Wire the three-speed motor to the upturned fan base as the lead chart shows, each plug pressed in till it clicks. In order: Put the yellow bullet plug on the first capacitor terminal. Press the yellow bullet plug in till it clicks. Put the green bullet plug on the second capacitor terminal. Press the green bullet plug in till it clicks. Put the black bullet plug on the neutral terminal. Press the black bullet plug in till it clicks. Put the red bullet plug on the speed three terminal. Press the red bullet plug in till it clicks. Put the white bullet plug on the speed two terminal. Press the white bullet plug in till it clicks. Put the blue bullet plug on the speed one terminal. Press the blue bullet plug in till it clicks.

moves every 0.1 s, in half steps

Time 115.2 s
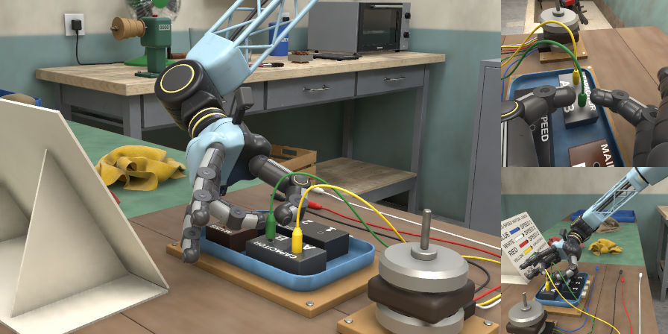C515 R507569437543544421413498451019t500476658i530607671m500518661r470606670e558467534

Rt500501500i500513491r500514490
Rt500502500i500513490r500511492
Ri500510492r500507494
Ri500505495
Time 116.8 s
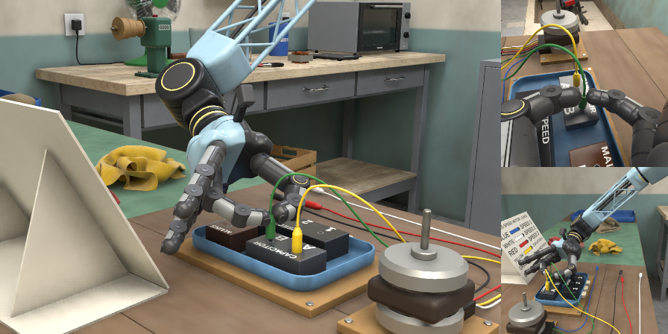C515 R508568437543544421413498451004t500484658i530621660m500511660r470623658e558466534

Rt500513491i500493506m500479485r500492506
Rt500515491i500492506m500478485r500492506
Ri500491506m500477486r500492506
Ri500494504r500492505
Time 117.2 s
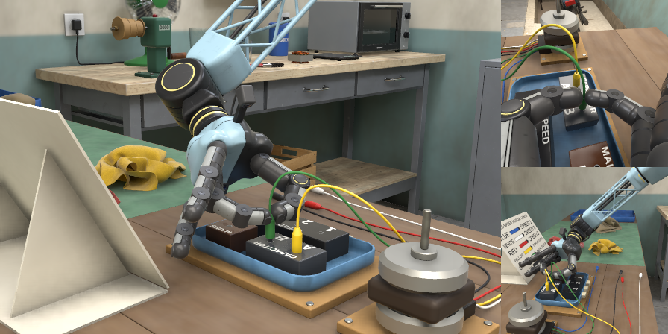C515 R508568437543544421413498451001t500486657i530610669m500510658r470614666e558466534

R500502502m500476485r500492505
R500506500t500515491i500502499m500476484r500492505
R500510500t500516491r500492505
R502514500r500492505
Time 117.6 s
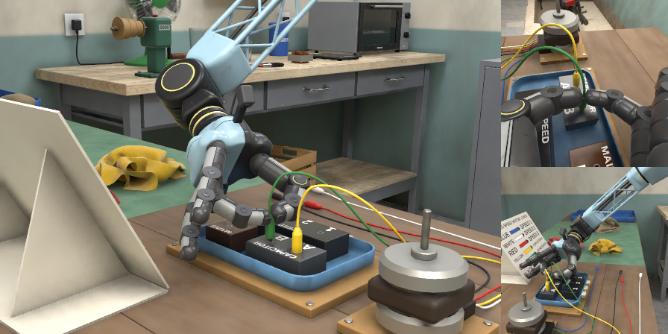C515 R508568437543544421413498451001t500486657i530606672m500510659r470604672e558467534

R502518500r500492504
R501522498
R501526498
R501522498r500497501
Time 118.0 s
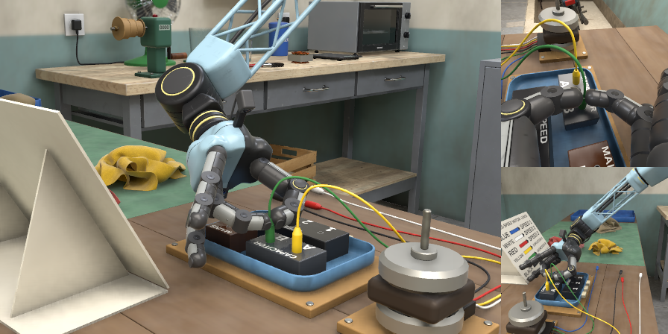C515 R508570437543544421413498451001t500486657i530607671m500510659r470596675e558468534

R502524500
hold
R502520500
R502512500
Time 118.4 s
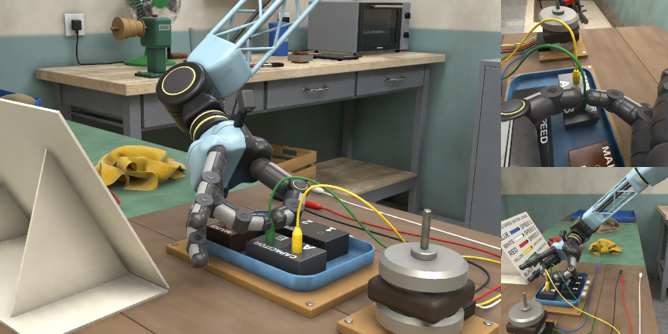C515 R508570437543545421413498451001t500486656i530607671m500510658r470594676e558468534

R502506500t500515492m500476485r500501500
R502502500t500509494i500505497m500483490r500508496
R500500500t500499499i500505496m500499497r500517491
Rt500491501i500512491m500510501r500526484
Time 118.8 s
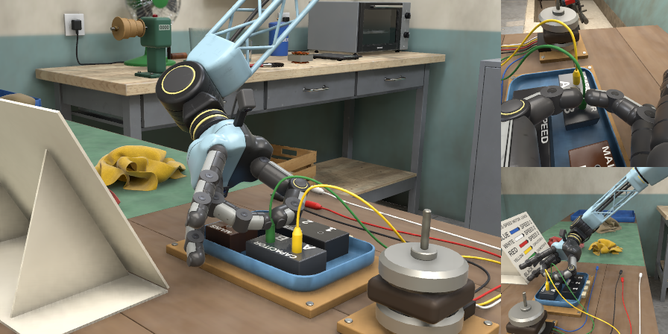C515 R508570437543545421413498451002t500485657i530610669m500510659r470602673e558467534

R502500500500500500500t500490501m500512501r500519487
Rt500490501i500510492m500513502r500514489
Rt500495501i500507494m500506501
Rt500499500m500501500r500505496
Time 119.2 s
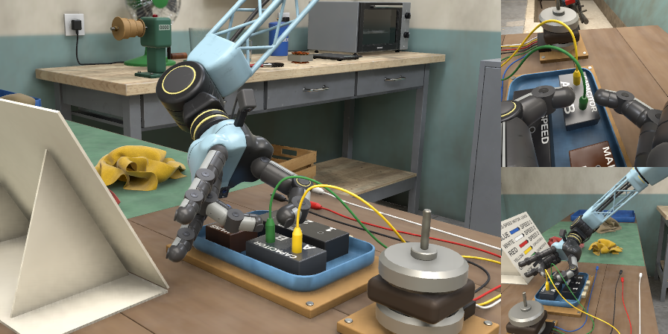C515 R508570437543545421413498451025t500475658i530621660m500523660r470621661e558467534

Rr500505496
R499500502t500501500r500503497
R495494512m500499500
R490484525502500501500r500502498
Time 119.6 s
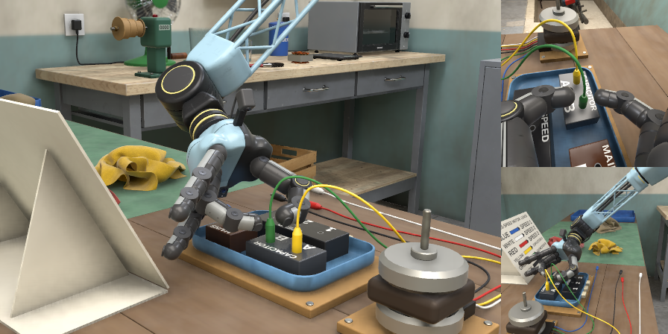C515 R507569438543545421413498451023t500476657i530624657m500522660r470622659e558467534

R486464545510500506500
R488448559517500512500
R494446561527500518500e510386533
R502456557531500519500
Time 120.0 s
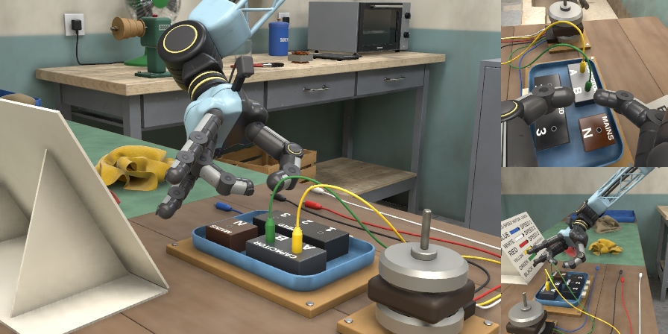C515 R505560449538557427413497452022t500476658i530624657m500522660r470623659e560450541

R504462557534500521500
R507466562534500523500
R510468567537500524500
R512476575539500525500
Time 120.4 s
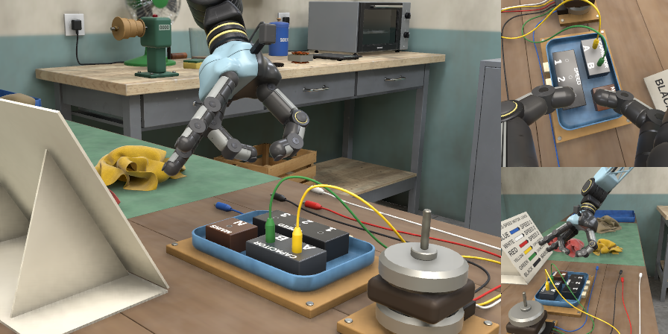C515 R506554463526578444413495452022t500476658i530625657m500522660r470623659e565423541

R513482579542500527500
R516490583544502526500
R518498584546502528500
R518508584546500528500
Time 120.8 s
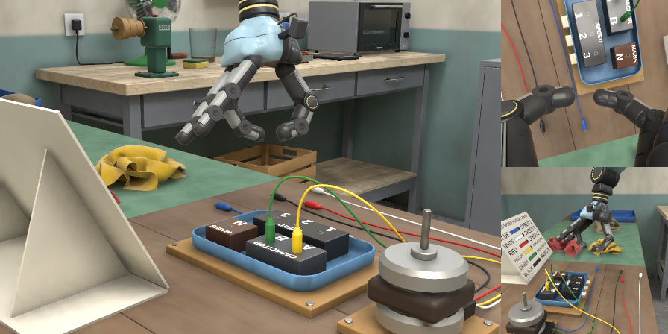C515 R509552482508595470413492451022t500476658i530625657m500522660r470623659e574400532

R517516578544500526500
R515520568539500524500
R511522555533500519500
R509526547531500517500
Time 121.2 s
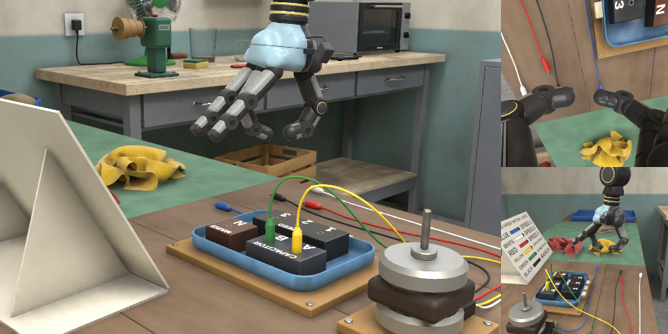C515 R512556498491600496414490449022t500476658i530625657m500522660r470623659e580390514

R508528543529500518500
R509530537527500516500
R510530533526502514500
R508534531526502514500
